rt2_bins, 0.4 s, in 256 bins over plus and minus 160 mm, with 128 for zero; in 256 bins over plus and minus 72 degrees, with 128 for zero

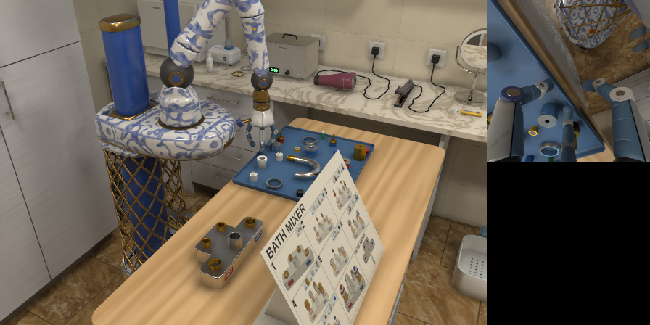R 288 162 23, 0 0 -100, -51 86 0, 50, tips 0 -34 147, 28 16 146, -28 15 146. Base. Camera 959 -1096 810, -44 74 -52, 86 50 -2

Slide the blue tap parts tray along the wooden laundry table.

0 130 128 131 128 128 128 168 128 128 128 128 128 128 128 128 128 128 128 128
